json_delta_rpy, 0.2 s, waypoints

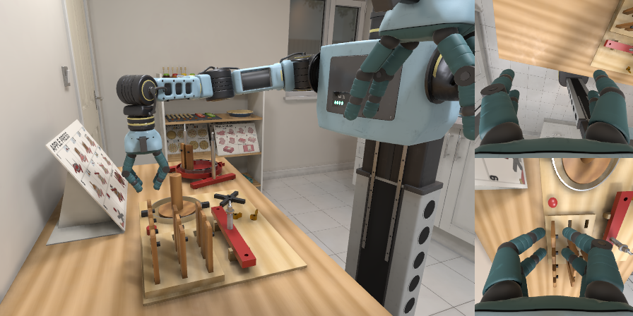R 591 -210 953, -1 0 -100, -97 22 1, 24, tips 19 -20 131, 19 20 131, -19 20 131, -19 -20 131. L 410 293 1166, 0 0 -100, 0 -100 0, 112, tips 19 66 131, 19 -66 131, -19 -66 131, -19 66 131. Base. Camera 744 470 1212, -49 -82 -28, -86 51 0

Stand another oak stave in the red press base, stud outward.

{"right": {"position": {"x": 2.6, "y": 2.0, "z": -4.2}, "rotation": {"roll": -0.2, "pitch": -0.9, "yaw": 0.7}, "index": {"index_x": 0.0, "index_y": 0.4, "index_z": 0.2}, "middle": {"middle_x": 0.0, "middle_y": 0.8, "middle_z": -0.1}, "ring": {"ring_x": 0.0, "ring_y": 0.4, "ring_z": 0.0}}, "left": {"position": {"x": -0.6, "y": -0.3, "z": 0.3}}, "base": {"forward": -0.2, "left": -0.2, "turn_left": 0.0}}
